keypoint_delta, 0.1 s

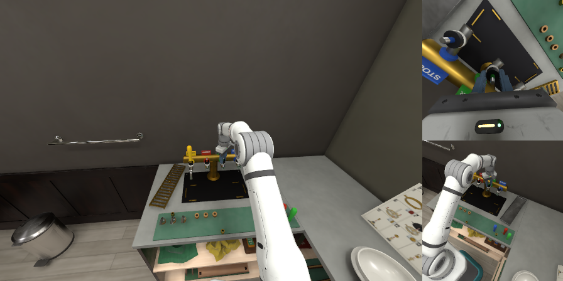R 76 580 694, 0 100 0, -57 0 -82, 28. Base. Camera 806, 0 53 85, 100 0 0

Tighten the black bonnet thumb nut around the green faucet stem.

R500500500509500511492500487 B500500500
